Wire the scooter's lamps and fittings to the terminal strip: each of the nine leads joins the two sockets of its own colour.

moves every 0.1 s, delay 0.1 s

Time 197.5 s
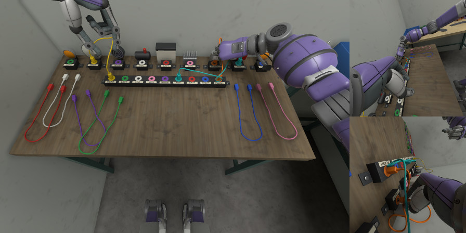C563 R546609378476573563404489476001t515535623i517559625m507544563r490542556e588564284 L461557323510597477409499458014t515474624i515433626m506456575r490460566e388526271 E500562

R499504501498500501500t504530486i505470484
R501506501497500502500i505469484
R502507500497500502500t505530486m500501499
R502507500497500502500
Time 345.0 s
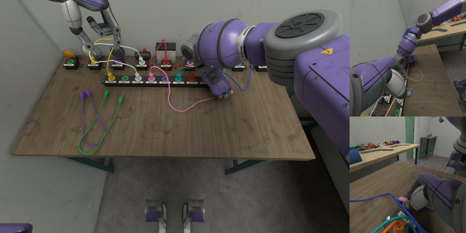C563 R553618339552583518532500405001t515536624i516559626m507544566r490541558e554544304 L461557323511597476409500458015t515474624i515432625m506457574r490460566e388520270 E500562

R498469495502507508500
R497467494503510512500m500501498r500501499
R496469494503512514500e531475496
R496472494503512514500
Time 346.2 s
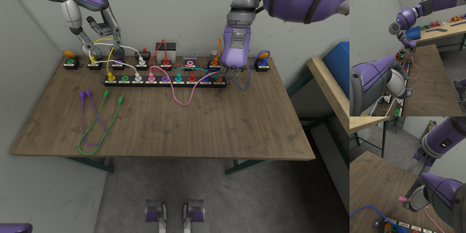C563 R545588335508598520481521404001t515536624i516559626m507545563r490543556e587525296 L461557323511597476409500458015t515474624i515432625m506457574r490460566e387520270 E500562

R491489507506511514500
R490491508506510514500
R489493510506510515500
R489495512506510515500
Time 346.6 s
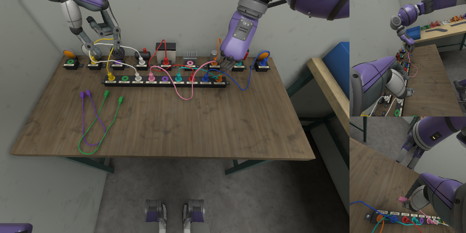C563 R540583338492595529462524411001t515536624i516559626m507545563r490543556e594524292 L461557323511597476409500458015t515474624i515432625m506457574r490460566e388520270 E500562

R489497515507510514500
R488499517507510514500
R487501519507510515500
R487503520507510515500e504510497
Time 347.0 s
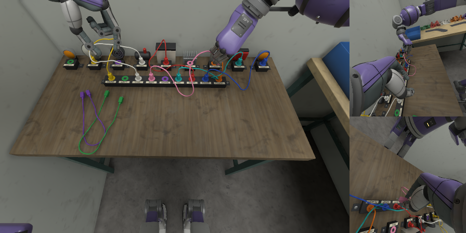C563 R534582345477589540444522420001t515536624i516559626m507545563r490543556e598528289 L461557323511597476409500458015t515474624i515432625m506457574r490460566e388520270 E500562

R487506523507510514500
R487508525507510514500
R485512526508510514500
R485515527508510514500
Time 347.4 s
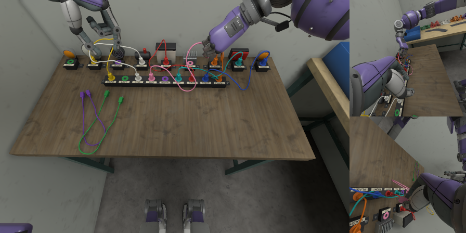C563 R528584356467578553429516432001t515536624i516559626m507545563r490543556e598534288 L461557323511597476409500458015t515474624i515432625m506457574r490460566e388520270 E500562

R485519528508510514500
R485524530508510515500
R487530529508510514500e485532502
R488534526508509512500e482534501
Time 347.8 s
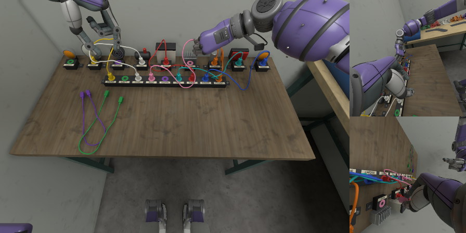C563 R521592369460564566417506444001t515536624i516559626m507545563r490543556e594545289 L461557323511597476409500458015t515474624i515432625m506457574r490460566e388520270 E500562

R492533518506506508500e482529501
R495528510503503504500
R498515504
R499506501
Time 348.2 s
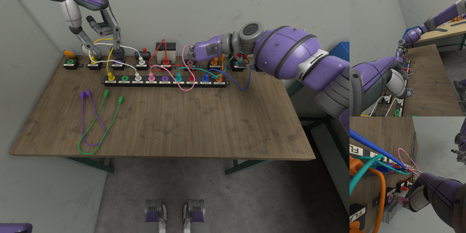C563 R518604376460556573413501451001t515536624i516559626m507545563r490543556e587556290 L461557323511597476409500458015t515474624i515432625m506457574r490460566e388520270 E500562

hold
hold
hold
R501502500499500501500
R502504501498500503500
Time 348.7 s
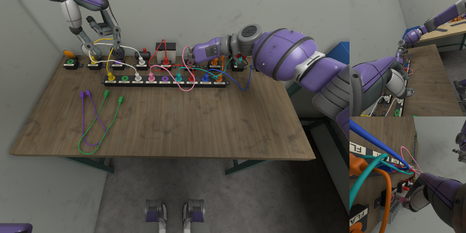C563 R518605376460555573413501451001t515536624i516559626m507545563r490543556e586557290 L461557323511597476409500458015t515474624i515432625m506457574r490460566e388520270 E500562

R502506501498500504500
R502506501499500504500
R501506500
R500505501499500501500e494508499
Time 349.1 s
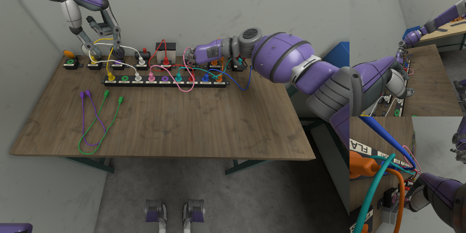C563 R519607376457555572413496451001t515536624i516559626m507545563r490543556e584560290 L461557323511597476409500458015t515474624i515432625m506457574r490460566e388520270 E500562

R500505501497500501500
R501505501495500502500
Rt504520492
hold
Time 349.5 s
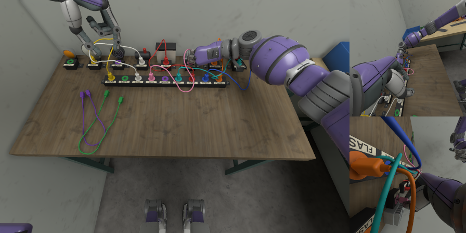C563 R519609377456557569413492451001t514536624i516559626m507545563r490543556e581562290 L461557323511597476409500458015t515474624i515432625m506457574r490460566e388520270 E500562

R500502500
hold
hold
R500504500498500501500t506530486i506471486
